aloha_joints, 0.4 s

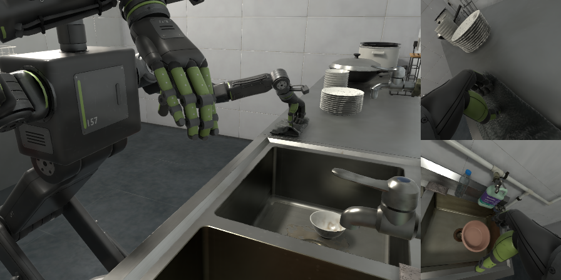R joints 124 46 -89 109 -97 104 -97, 459 -208 1109, 0 0 -100, 91 -42 0, 96, tips 15 -12 123, 21 106 124, 4 106 125, -13 107 122, -28 104 102. L joints 20 63 8 65 27 -75 44, 411 741 819, 1 2 -100, -35 -94 -2, 39, tips 15 -20 124, 21 -73 125, 4 -73 125, -13 -75 122, -28 -76 110. Torso joints 329. Camera 702 -600 1248, -43 83 -35, 89 45 -1
[0.342, 1.091, 0.140, 1.142, 0.469, -1.308, 0.770, 0.40, 0.015, -0.020, 0.124, 0.021, -0.073, 0.125, 0.004, -0.073, 0.125, -0.013, -0.075, 0.122, -0.028, -0.076, 0.110, 2.160, 0.797, -1.555, 1.905, -1.693, 1.808, -1.688, 1.00, 0.015, -0.012, 0.123, 0.021, 0.106, 0.124, 0.004, 0.106, 0.125, -0.013, 0.107, 0.122, -0.028, 0.104, 0.102, 0.329]

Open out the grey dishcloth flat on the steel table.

[0.438, 1.116, 0.107, 1.084, 0.476, -1.322, 0.711, 0.41, 0.015, -0.020, 0.125, 0.021, -0.074, 0.125, 0.004, -0.074, 0.125, -0.013, -0.075, 0.122, -0.028, -0.076, 0.110, 2.160, 0.798, -1.555, 1.905, -1.693, 1.808, -1.688, 1.00, 0.015, -0.012, 0.123, 0.021, 0.106, 0.124, 0.004, 0.106, 0.125, -0.013, 0.107, 0.122, -0.028, 0.104, 0.102, 0.329]
